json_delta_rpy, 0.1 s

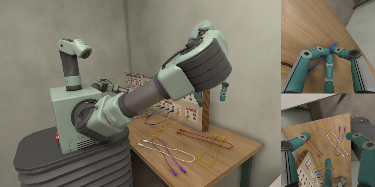R 448 -335 1150, 5 -5 -100, -74 67 -7, 96, tips 0 -56 147, 48 28 146, -48 28 146. L 396 457 834, -60 19 -77, -74 23 63, 6, tips 0 17 146, 7 0 141, -9 0 142. Base. Camera -65 -705 1330, 49 84 -24, 85 -52 -6

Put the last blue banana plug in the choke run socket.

{"left": {"position": {"x": -0.1, "y": -12.0, "z": 3.1}, "rotation": {"roll": 0.0, "pitch": 0.0, "yaw": -3.7}, "grip": 0.00}}
